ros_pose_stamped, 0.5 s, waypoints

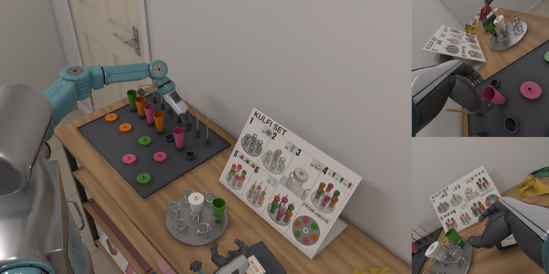R 517 -87 143, 10 93 -34, 99 -11 0, 29, tips 15 16 124, 15 77 125, 6 43 74. L 522 457 126, 0 0 -100, -56 83 0, 54, tips 15 -12 124, 21 -81 125, 4 -82 125. Base. Camera 275 -646 1083, 23 71 -67, 95 -30 1
right_pose: {position: {x: 0.5169, y: -0.0869, z: 0.1427}, orientation: {x: -0.611, y: -0.545, z: -0.427, w: 0.384}}
right_gripper: {position: 0.0292}
right_thumb: {thumb_x: 0.0152, thumb_y: 0.0160, thumb_z: 0.1244}
right_index: {index_x: 0.0150, index_y: 0.0770, index_z: 0.1250}
right_middle: {middle_x: 0.0065, middle_y: 0.0434, middle_z: 0.0737}
left_pose: {position: {x: 0.5215, y: 0.4570, z: 0.1264}, orientation: {x: -0.291, y: 0.957, z: -0.002, w: 0.001}}
left_gripper: {position: 0.0545}
left_thumb: {thumb_x: 0.0149, thumb_y: -0.0121, thumb_z: 0.1244}
left_index: {index_x: 0.0212, index_y: -0.0812, index_z: 0.1251}
left_middle: {middle_x: 0.0038, middle_y: -0.0818, middle_z: 0.1255}
base: {forward: 0.0000, left: 0.0000, turn_left: 0.000}

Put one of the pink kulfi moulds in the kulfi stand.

right_pose: {position: {x: 0.5169, y: -0.0868, z: 0.1427}, orientation: {x: -0.611, y: -0.545, z: -0.427, w: 0.384}}
right_gripper: {position: 0.0291}
right_thumb: {thumb_x: 0.0158, thumb_y: 0.0166, thumb_z: 0.1244}
right_index: {index_x: 0.0145, index_y: 0.0774, index_z: 0.1250}
right_middle: {middle_x: 0.0065, middle_y: 0.0437, middle_z: 0.0735}
left_pose: {position: {x: 0.5227, y: 0.4571, z: 0.0992}, orientation: {x: -0.292, y: 0.957, z: -0.002, w: 0.001}}
left_gripper: {position: 0.0475}
left_thumb: {thumb_x: 0.0150, thumb_y: -0.0143, thumb_z: 0.1244}
left_index: {index_x: 0.0211, index_y: -0.0781, index_z: 0.1251}
left_middle: {middle_x: 0.0038, middle_y: -0.0798, middle_z: 0.1255}
